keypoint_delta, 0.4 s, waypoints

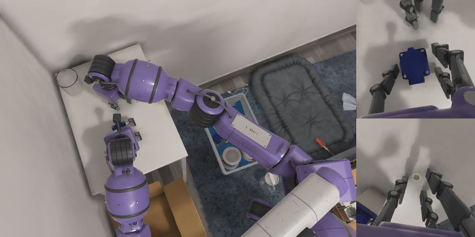R -251 1032 449, 0 100 0, 50 0 87, 34. L -232 1019 322, -21 85 49, 92 0 39, 78. Camera 1062, -3 94 35, 100 3 0

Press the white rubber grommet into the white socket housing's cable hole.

R500500500513500523487500478 L500500500462500484538500516
